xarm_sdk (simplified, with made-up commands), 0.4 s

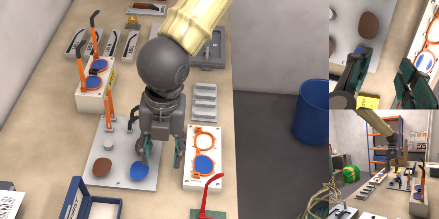R 680 247 76, 0 -4 -100, -99 -13 1, 50. Camera 566 748 684, 16 -71 -69, -97 -24 2
arm.set_servo_cartesian([680.2, 246.7, 76.2, 179.7, -2.1, -82.3])
arm.set_gripper_position(381)

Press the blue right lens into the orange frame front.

arm.set_servo_cartesian([723.7, 265.5, 67.4, 179.9, -0.1, -82.3])
arm.set_gripper_position(396)
